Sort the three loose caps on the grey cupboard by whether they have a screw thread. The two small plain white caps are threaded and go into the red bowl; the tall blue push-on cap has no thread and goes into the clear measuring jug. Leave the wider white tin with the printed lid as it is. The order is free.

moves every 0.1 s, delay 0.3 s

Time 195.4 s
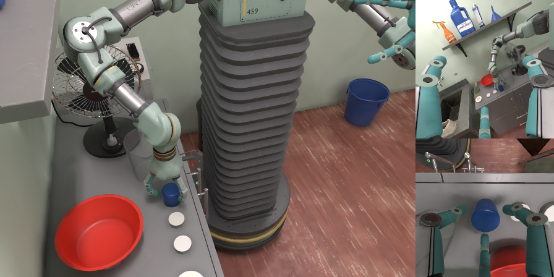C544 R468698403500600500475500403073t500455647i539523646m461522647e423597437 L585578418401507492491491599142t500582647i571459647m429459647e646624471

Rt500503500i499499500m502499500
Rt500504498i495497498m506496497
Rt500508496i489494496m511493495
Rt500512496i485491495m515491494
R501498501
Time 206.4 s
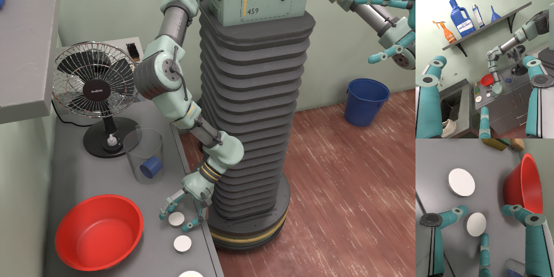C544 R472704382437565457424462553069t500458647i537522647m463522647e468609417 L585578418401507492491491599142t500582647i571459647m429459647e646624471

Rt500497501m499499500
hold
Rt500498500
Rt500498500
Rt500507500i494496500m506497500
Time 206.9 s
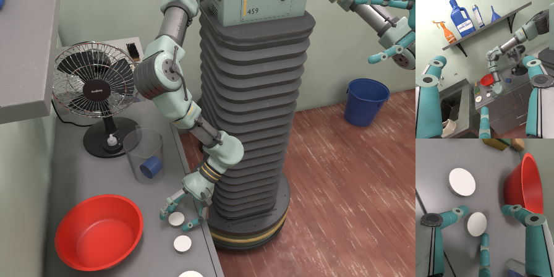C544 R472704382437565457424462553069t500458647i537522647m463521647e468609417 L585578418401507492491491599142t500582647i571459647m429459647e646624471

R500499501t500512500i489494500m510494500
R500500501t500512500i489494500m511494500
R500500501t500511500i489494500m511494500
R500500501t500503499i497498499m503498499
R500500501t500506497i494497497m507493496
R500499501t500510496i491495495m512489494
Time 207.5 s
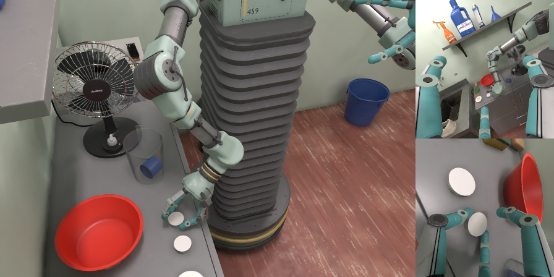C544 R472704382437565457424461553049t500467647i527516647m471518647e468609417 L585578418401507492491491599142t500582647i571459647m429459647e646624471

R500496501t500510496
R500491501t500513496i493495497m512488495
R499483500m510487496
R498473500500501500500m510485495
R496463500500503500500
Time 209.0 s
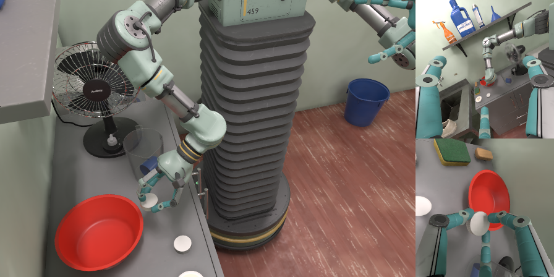C544 R455675376433565463430461560035t500470647i513507641m474518646e452585418 L585578418401507492491491599142t500582647i571459647m429459647e646624471

R444516481
R450517484i500501500m509484495
R459516487
R468514491
R479510493
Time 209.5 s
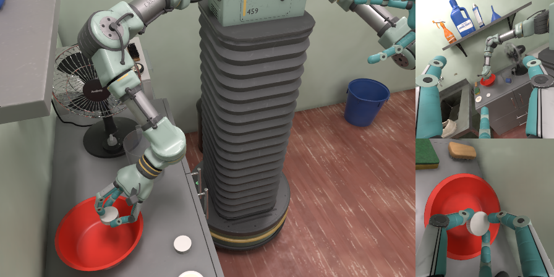C544 R431678368432565466432461563035t500469647i513507641m474518646e439588424 L585578418401507492491491599142t500582647i571459647m429459647e646624471

R488505497
hold
hold
hold
hold
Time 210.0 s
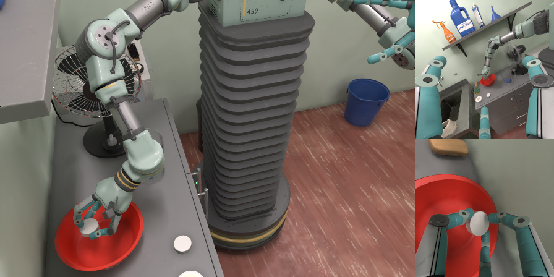C544 R420683364432564466432462563036t500469647i513508641m473517646e436594427 L585578418401507492491491599142t500582647i571459647m429459647e646624471

hold
R495508499
R490519497
R487532496500501500500
R488538496m509484495
R492538497
R496533500
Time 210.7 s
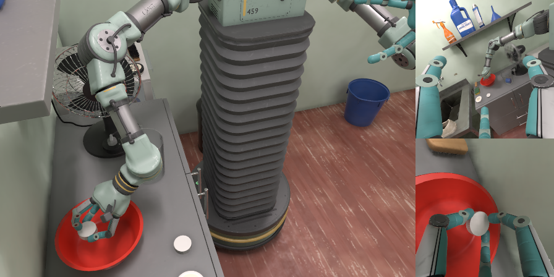C544 R418687363432564466432462563036t500469647i513508641m473517646e436596427 L585577418401507492491491599142t500582647i571459647m429459647e646624471

R499524501
R500516502
R501509502
hold
hold
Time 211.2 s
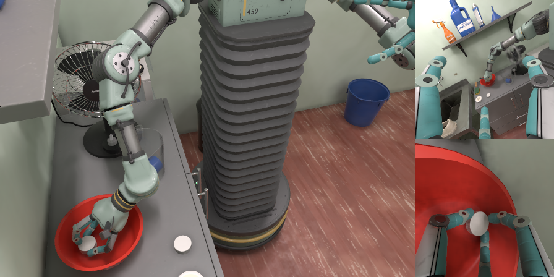C544 R415701362431565466433462563036t500469647i513508641m472516647e442608426 L585578418401507492491491599142t500582647i571459647m429459647e646624471

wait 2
R501496501t500506498m506493498
Rt500499500m501500500
Rt500498500i501501500m499500500
R500497502t500498500i503502500m497501500
Rt500497500i504502501m496501500
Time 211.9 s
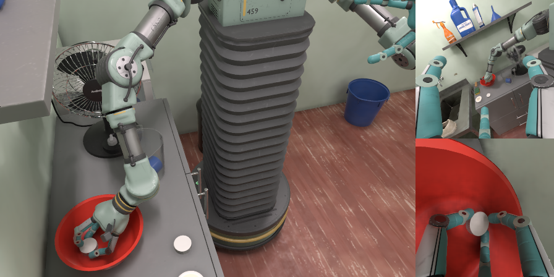C544 R415703362432565466433462563037t500469647i513508641m472517647e443611426 L585578418401507492491491599142t500582647i571459647m429459647e646624471

Rt500493500i513507503m493503500
Rt500494500i515508504m495502500
Ri514508503m498501499
Ri509505502
hold
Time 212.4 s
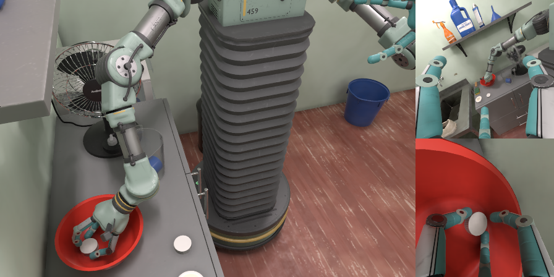C544 R415703362432565466433462563048t500463647i519511643m468519647e443610426 L585578418401507492491491599142t500582647i571459647m429459647e646624471

R500497502t500501500
Ri502501501
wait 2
R502488502t500496500i504502500m497502501
R503478502t500493500i506503500m495503501
R507464502
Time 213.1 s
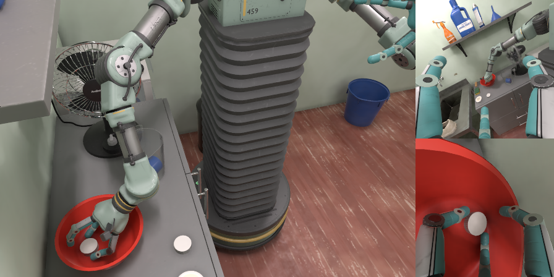C544 R415703362432565466433462563063t500461647i534520647m466520646e442610426 L585578418401507492491491599142t500582647i571459647m429459647e646624471

R512454502m497502500
R523446502
R535443503500499501500
R547447503500498501500
R557453504500496501500e518465487
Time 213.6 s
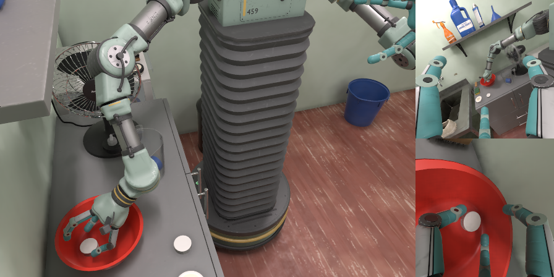C544 R417694362432565466433462563075t500454647i539522647m461523647e439603426 L585578418401507492491491599142t500582647i571459647m429459647e646624471

R564464504500495501500e528472483
R569474504500495501500
R571487505500495501500
R573498505500495501500
R571510505499495501500
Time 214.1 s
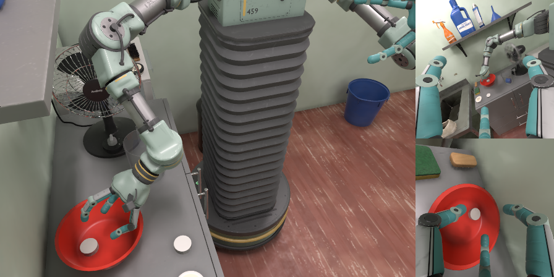C544 R435674363433564463430462561076t500454647i540523647m460523647e441587423 L585578418401507492491491599142t500582647i571459647m429459647e646624471

R568522505499494501500
R560535505499495500500
R550545504500495500500
R536549504500495500500
R523547503
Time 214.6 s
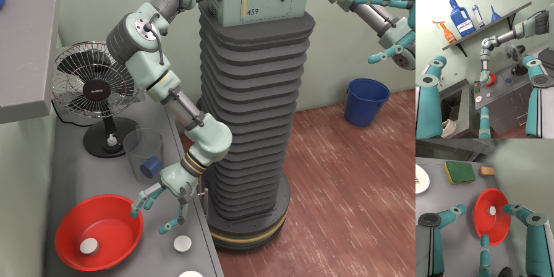C544 R464674364435563458427461556076t500454647i540523647m460523647e460587415 L585578418401507492491491599142t500582647i571459647m429459647e646624471

R512538502500496500500
R505529502
R502517502
R500508502499499500500
R500501501
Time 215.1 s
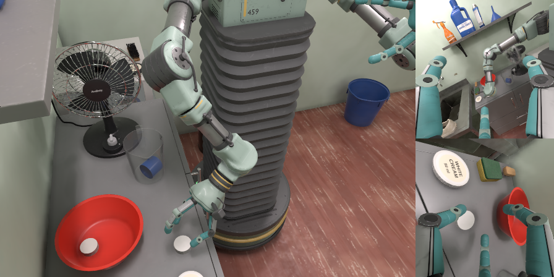C544 R479693364437563454424460551076t500454647i540523647m460523647e475602414 L585578418401507492491491599142t500582647i571459647m429459647e646624471

hold
hold
hold
hold
hold
R498499501
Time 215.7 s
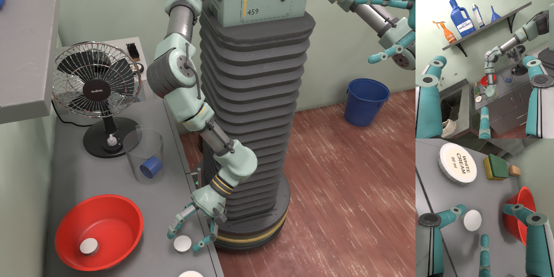C544 R479697364438562453423461550076t500454647i540523647m460523647e476606415 L585578418401507492491491599142t500582647i571459647m429459647e646624471

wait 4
R497503499t500502499i497499499m502498499
R496508498t500506499i492496499m507495499
R495512497t500502500i498499500m502499500
R496513498t500506499i493496499m507496499
R497511499500499499500t500499500i502501500m498501500
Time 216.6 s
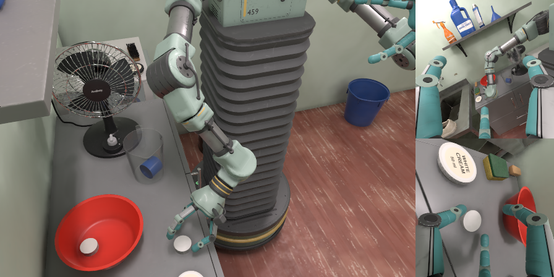C544 R479698364438562453423461550073t500455646i538522646m461522646e476607415 L585578418401507492491491599142t500582647i571459647m429459647e646624471

R498509501
Ri504502501
R500502501500500500500
hold
hold
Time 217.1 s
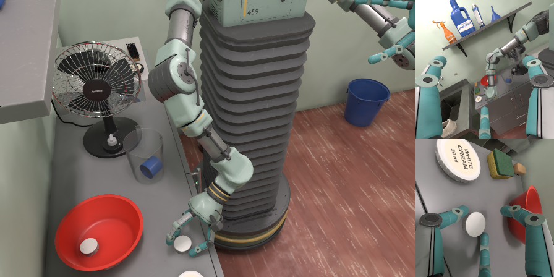C544 R477703363438563452422461550068t500458646i536521646m464521646e476611416 L585578418401507492491491599142t500582647i571459647m429459647e646624471

hold
Rt500504500i496498500m503498500
R500499501t500511501i489494500m510494501
R500500501t500512500m510494500
Rt500512500i489494500m511494500
Rt500502499i498499499m503498499
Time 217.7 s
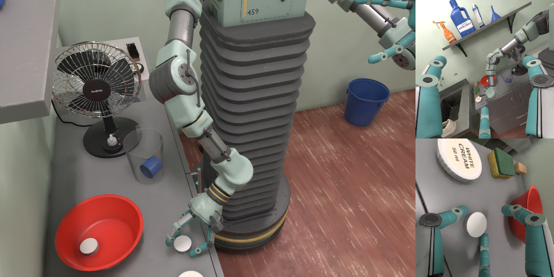C544 R477704363438563453423461550068t500458646i537521647m463521646e476612416 L585578418401507492491491599142t500582647i571459647m429459647e646624471

Rt500504498i495497498m507494497
R499497502t500508496i491495495m512489494
R499493502t500511497i491494496
R499484501501500499500t500513497i492495497m512488496
R498475501502500498500m510487496
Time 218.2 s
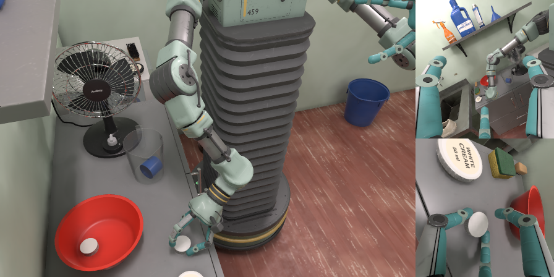C544 R478704363438563453423461550048t500467647i525515646m471519647e477612416 L585578418401507492491491599142t500582647i571459647m429459647e646624471

R496462501503500497500m510486496
R492452502503501495500m510485495
R485443502504501494500
R475440503504501494500
R462446505505501494500
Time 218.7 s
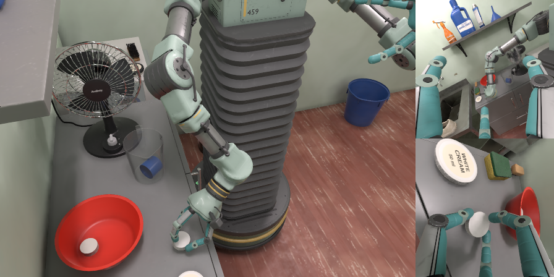C544 R477698363439564454422461549038t500468647i514508642m474520646e473606415 L585578418401507492491491599142t500582647i571459647m429459647e646624471

R450456507505501494500m509484495
R440473509505501493500
R434488509505501493500
R432503510504501495500
R434513510503501496500
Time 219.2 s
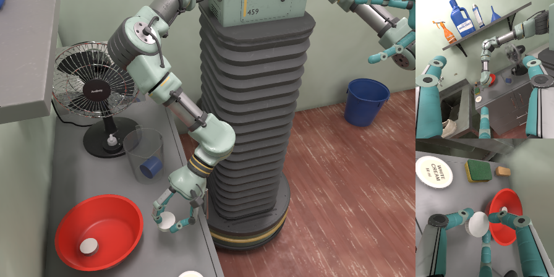C544 R467677364444572458419465548038t500468647i514508642m473519646e455587417 L585578418401507492491491599142t500582647i571459647m429459647e646624471

R441518509
R450520508
R462517506t500512496m509484495
R472514505
R484508504
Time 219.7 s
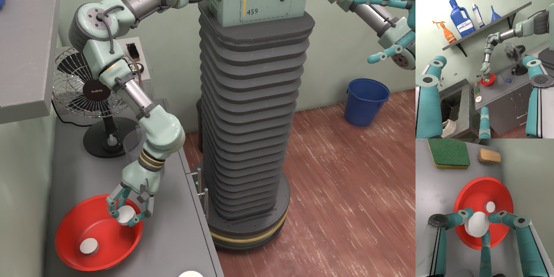C544 R440678368450578463417469547038t500468647i514508642m473519646e432586429 L585578418401507492491491599142t500582647i571459647m429459647e646624471

hold
hold
hold
Rm508484495
hold
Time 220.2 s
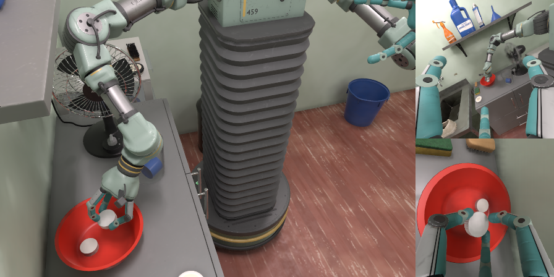C544 R429684369450578463417469547038t500468647i514508642m473518646e427589433 L585578418401507492491491599142t500582647i571459647m429459647e646624471

hold
hold
R502498501
hold
hold
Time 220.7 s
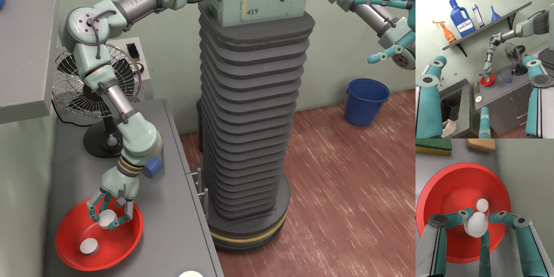C544 R429684369450578463417469547039t500468647i514508642m471517646e427589433 L585578418401507492491491599142t500582647i571459647m429459647e646624471

hold
hold
R497508499
R493519497500499501500
R491531495
R491538495
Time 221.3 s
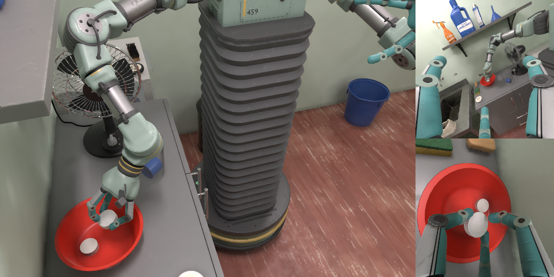C544 R429684369450578463417469547039t500468647i514508642m471517646e427589433 L585578418401507492491491599142t500582647i571459647m429459647e646624471

R495538497
R497533500
R500524501
R500516502
hold
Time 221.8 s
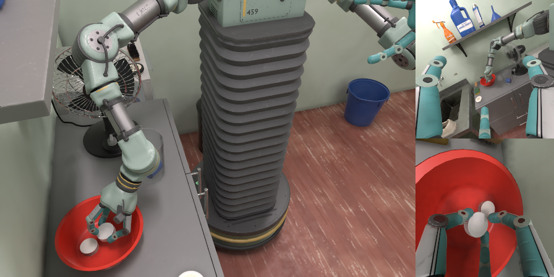C544 R426697367449578463417468546039t500468647i514508642m471517646e431598431 L585578418401507492491490599142t500582647i571459647m429459647e646624471

hold
hold
R500499502
hold
hold
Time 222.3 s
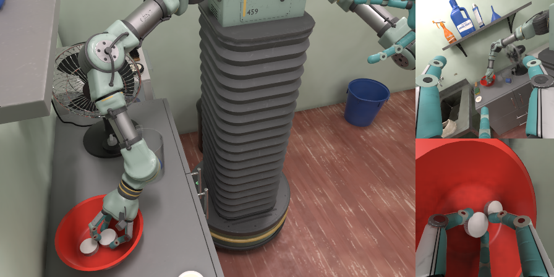C544 R426703367449578463417468546039t500468647i514508642m471517646e433603430 L585577418401507492491491599142t500582647i571459647m429459647e646624471

hold
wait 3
R500497501t500506498m506493498
Rt500499500m501500500
R500496501t500499500i501501500m499501500
R500495501t500498500i503502500m497501500
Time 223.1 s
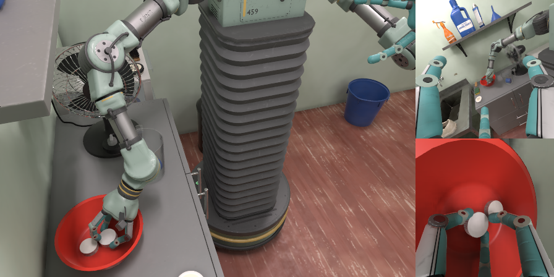C544 R426703367449578463417468546039t500468647i514508642m471517646e433603430 L585578418401507492491491599142t500582647i571459647m429459647e646624471

R501489502t500497500i504502501m496501500
R501480502t500492500i513507503m493503500
R501468501t500489500i520511504m490505500
R501457501i519511503m494503500
R504445504i513508502
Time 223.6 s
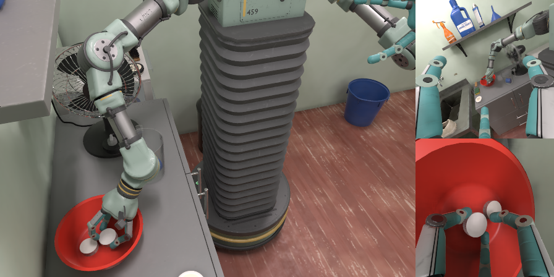C544 R426702367449578463417468546047t500464647i517510642m467520647e433602430 L585578418401507492491491599142t500582647i571459647m429459647e646624471

R509438508
R515439512
R519446515i502501500
R520457515
R518468514
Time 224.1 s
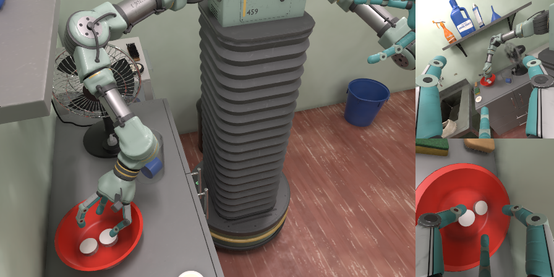C544 R427683368450578462417468546075t500454647i538522646m460523647e426591433 L585577418401507492491491599142t500582647i571459647m429459647e646624471

R512480510
hold
hold
hold
hold
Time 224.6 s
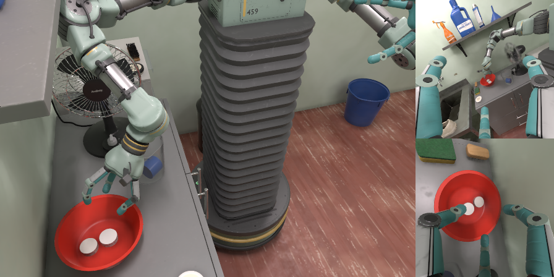C544 R434668373449578462417468546076t500454647i540523646m460523647e423582436 L585578418401507492491491599142t500582647i571459647m429459647e646624471

hold
hold
hold
hold
hold
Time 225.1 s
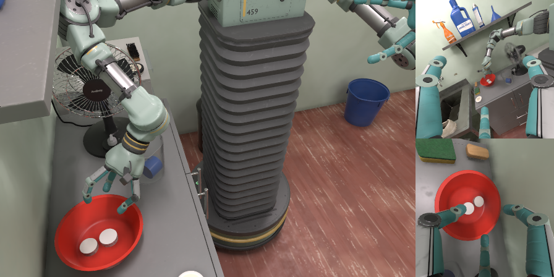C544 R434668373449578463417468546076t500454647i540523646m460523647e423581436 L585578418401507492491491599142t500582647i571459647m429459647e646624471

hold
hold
hold
hold
hold
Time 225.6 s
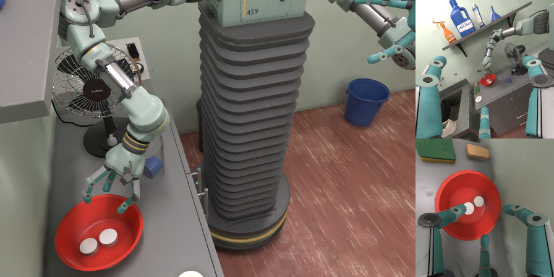C544 R434668373449578463417468546076t500454647i540523646m460523647e423581436 L585578418401507492491491599142t500582647i571459647m429459647e646624471

done
